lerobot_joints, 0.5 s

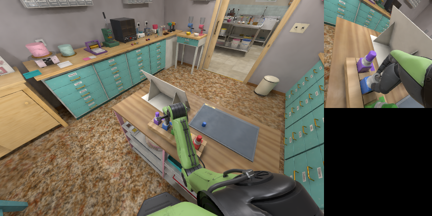R joints 16 3 119 -98 5, 520 -175 122, 1 0 -100, 100 -9 1, 16, tips 16 24 124, 15 66 126, 7 45 63, -11 43 56. Torso joints 749. Base. Head -17 46. Camera 126 -24 666, 67 -21 -72, -30 -95 0
{"j1.pos": 16.3, "j2.pos": 3.1, "j3.pos": 119.1, "j4.pos": -98.1, "j5.pos": 5.1, "grip.pos": 17, "thumb_x.pos": 15.6, "thumb_y.pos": 24.4, "thumb_z.pos": 124.2, "index_x.pos": 15.3, "index_y.pos": 66.0, "index_z.pos": 125.8, "middle_x.pos": 6.9, "middle_y.pos": 44.9, "middle_z.pos": 62.7, "ring_x.pos": -10.8, "ring_y.pos": 43.0, "ring_z.pos": 55.6, "t1.pos": 749.3, "forward.pos": 0.0, "left.pos": 0.0, "turn_left.pos": 0.0, "pan.pos": -17.3, "tilt.pos": 45.9}

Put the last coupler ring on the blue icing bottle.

{"j1.pos": 16.1, "j2.pos": 3.0, "j3.pos": 119.0, "j4.pos": -97.9, "j5.pos": 5.1, "grip.pos": 23, "thumb_x.pos": 7.6, "thumb_y.pos": 21.4, "thumb_z.pos": 123.8, "index_x.pos": 23.0, "index_y.pos": 69.7, "index_z.pos": 125.5, "middle_x.pos": 6.9, "middle_y.pos": 44.8, "middle_z.pos": 66.1, "ring_x.pos": -10.8, "ring_y.pos": 41.9, "ring_z.pos": 58.9, "t1.pos": 749.1, "forward.pos": 0.0, "left.pos": 0.0, "turn_left.pos": 0.0, "pan.pos": -17.2, "tilt.pos": 45.9}
